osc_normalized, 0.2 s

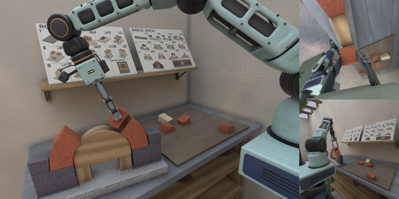R 427 356 1045, -7 -36 -93, 98 -20 1, 55. Base. Camera -68 524 1222, 81 -51 -27, -54 -84 -5

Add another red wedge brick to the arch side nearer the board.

[-0.009, -0.021, -0.056, -0.016, 0.009, 0.001, 0.33, 0.000, 0.000, 0.000]
